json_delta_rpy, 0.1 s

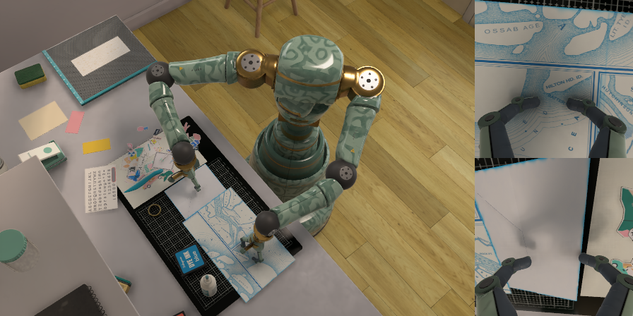R 346 -304 24, 5 6 -100, -64 -76 -8, 47, tips 0 -28 85, 0 30 86. L 537 -84 5, 27 -23 -94, -64 -77 0, 25, tips 0 18 84, 0 -18 84. Camera 963 -39 1364, -48 -9 -87, -19 98 0

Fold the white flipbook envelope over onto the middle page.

{"right": {"position": {"x": 1.1, "y": 2.3, "z": 8.0}, "rotation": {"roll": 0.6, "pitch": -0.2, "yaw": 0.0}, "grip": 0.52, "index": {"index_x": 0.0, "index_y": -1.5, "index_z": -0.7}}, "left": {"grip": 0.40, "thumb": {"thumb_x": 0.0, "thumb_y": 1.9, "thumb_z": 0.6}}}
